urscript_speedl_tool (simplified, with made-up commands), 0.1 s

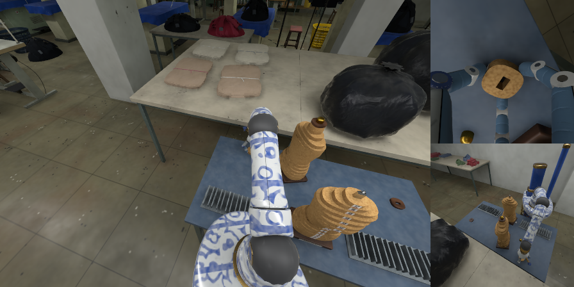R 229 791 642, 0 100 1, 100 0 8, 51, tips 0 -33 146, 30 17 147, -30 17 147. Base. Head -7 49. Camera 808, 0 75 66, 100 0 0

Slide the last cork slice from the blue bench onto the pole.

speedl(in_tool([0.000, 0.000, 0.000, 0.00, 0.00, 0.00]), a=5)
rq_move(195)
set_thumb([0.000, 0.061, -0.033])
set_index([-0.065, -0.044, -0.043])
set_middle([0.064, -0.043, -0.043])
set_base([0.000, 0.000, 0.00])
set_head([0.00, 0.00])
